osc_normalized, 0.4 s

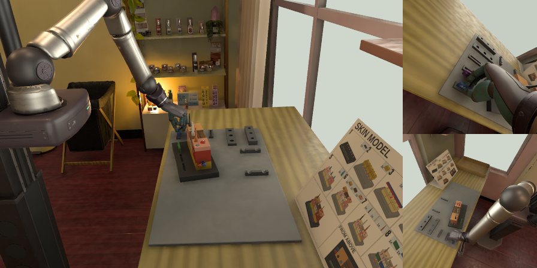R 405 413 43, -1 0 -100, 100 -1 -1, 2, tips 15 38 124, 24 55 125, 6 54 126, -10 40 63, -21 39 57. Base. Camera 516 -834 615, -1 90 -43, 100 -1 -4

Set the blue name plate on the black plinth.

[-0.050, -0.125, 0.222, 0.001, -0.059, 0.032, 1.00, 0.000, 0.000, 0.000, 0.000, 0.000, 0.000, 0.003, -0.001, -0.006, 0.001, 0.002, -0.027, -0.002, 0.005, -0.020, 0.000, 0.000, 0.000]
